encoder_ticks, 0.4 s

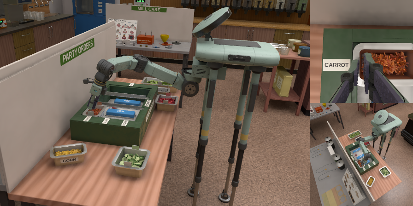R joints -3 112 -88 74 -90 95 76, 749 386 176, 36 -3 -93, -1 -100 3, 8. Torso joints 568. Base. Camera 219 1741 829, 12 -91 -40, -99 -15 5
2015,3325,1047,2887,1021,3126,2914,8,568,0,0,2048

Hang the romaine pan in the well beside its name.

2159,3366,1121,3038,1074,3149,2938,15,568,0,0,2048
